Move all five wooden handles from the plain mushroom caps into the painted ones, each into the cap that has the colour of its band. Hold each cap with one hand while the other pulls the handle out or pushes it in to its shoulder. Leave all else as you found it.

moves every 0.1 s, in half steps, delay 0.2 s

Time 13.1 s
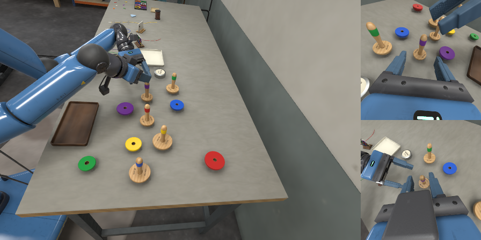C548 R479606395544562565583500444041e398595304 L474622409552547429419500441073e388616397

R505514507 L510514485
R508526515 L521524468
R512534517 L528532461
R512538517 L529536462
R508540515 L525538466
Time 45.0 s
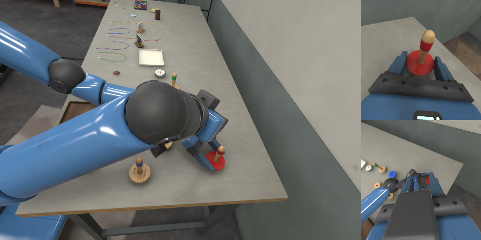C548 R531576324553560560574500433042e428573273 L550634328573547450444500417069e429590359

hold
hold
hold
hold
hold
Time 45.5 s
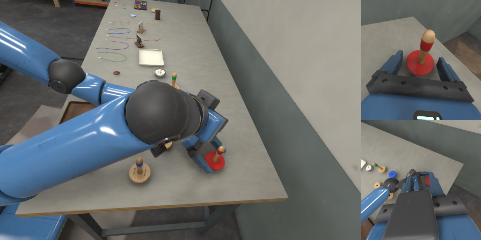C548 R531576324553560560574500433042e428573273 L550634328573547450444500417093e429590359

hold
hold
hold
R500494500 L500494500e498496499
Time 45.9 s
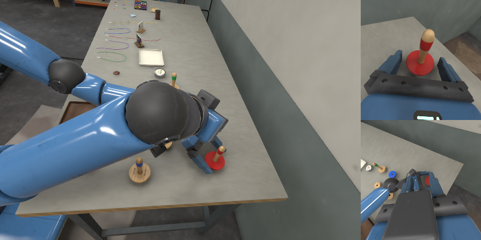C548 R531576324553560560574500433042e428573273 L550634328573547450444500417093e429590359

R500480500e500478500 L500480500e498482499
R498468499e500466500 L500470500e500466500
R498468499e500464500 L500468500e500464500
R498478499e500474500 L500476500e500474500
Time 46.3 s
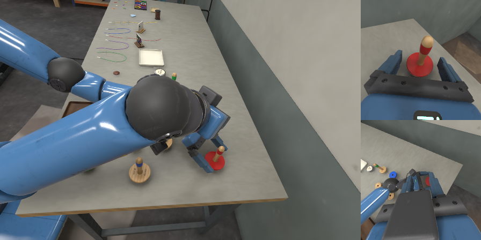C548 R532572324554560560574500433042e428569273 L551629328573547450444500417093e429586359

Re500488500 L500492500e498488499
Le498498499
hold
hold
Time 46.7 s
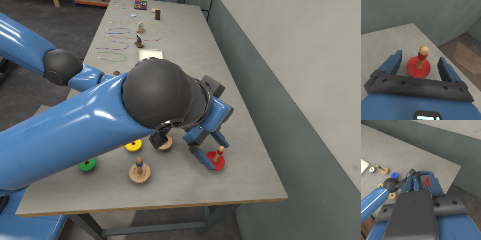C548 R531569324553560560574500433042e428566273 L551626328573547450444500417093e429583359

hold
R494502501 L494492501
R491504498 L489486501
R485506496500498500500 L480478502
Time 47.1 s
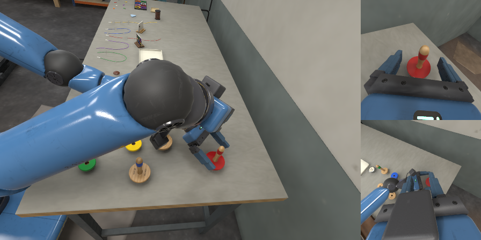C548 R531569324554560560574500433042e428566273 L550625328573547450444500417093e429584359

R480508493 L475468502
R474512491500498500500 L465460505
R469514490500496500500 L455454504499500502500
R464518491 L443454500
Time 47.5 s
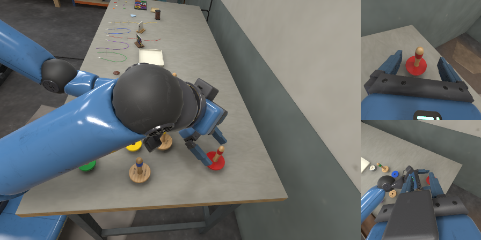C548 R527571323553560560575500434042e426572272 L545619328573547450444500417093e422593360

R461520488498496499500 L434458498498500499496
R459522487 L423462496
R456524487500496500500 L416466495497502497500
R452532486499494502500 L407478493495502496500
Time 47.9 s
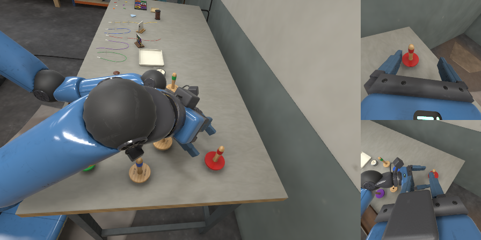C548 R519574320552560561577499436042e421581270 L530609328573547451444499417093e410604360

R449538483499494502500 L400490492495502496500
R447542485 L397494492497502497500
R446546484500496500500 L397494492497502497500
R443552481500494500500 L400508489498502496500
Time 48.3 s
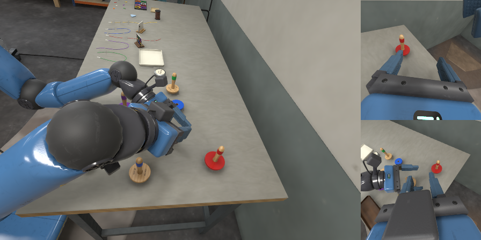C548 R506583316549561563579499439042e414592267 L506604327574543449444498417089e393615360

R443560481499494502500 L403526485498502496500
R446562484499494502500 L420542480498500496500
R450558485500494500500 L437554476498500496500
R459552487 L451556478
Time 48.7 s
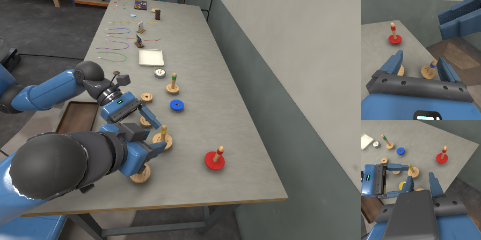C548 R495594313547561564581499442042e402603264 L488609325576541449444499417089e373622360

R468544489500496503500 L460550482500500497500
R475536492 L472540487
R481526495 L479530491
R488516498 L488518495
